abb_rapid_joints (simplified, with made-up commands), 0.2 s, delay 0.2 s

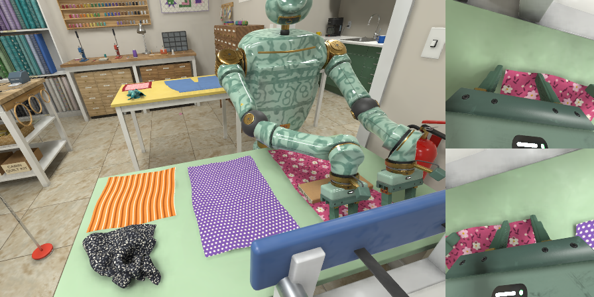R joints 68 2 -50 50 61 -96 65, 667 -84 825, 30 -1 -95, -1 -100 0, 44. L joints 63 2 -39 54 53 -100 60, 667 104 824, 31 1 -95, 0 -100 -1, 69. Torso joints 290. Base. Camera 995 -493 1338, -84 19 -51, 25 97 -5
T_ROB_R: MoveAbsJ [67.9,2.1,-50.1,50.3,60.7,-96.1,64.9], v10, fine, tool0;
T_ROB_R: g_MoveTo 44.2;
T_ROB_L: MoveAbsJ [62.9,1.6,-38.6,54.3,52.9,-100.2,60.4], v10, fine, tool0;
T_ROB_L: g_MoveTo 69.5;
Set_torso [290.2];
Set_base [0.0,0.0,0.0];

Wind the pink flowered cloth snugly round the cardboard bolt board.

T_ROB_L: MoveAbsJ [62.6,1.9,-38.5,54.7,52.9,-99.8,60.3], v10, fine, tool0;
T_ROB_L: g_MoveTo 63.5;
Set_base [-0.1,0.0,0.0];
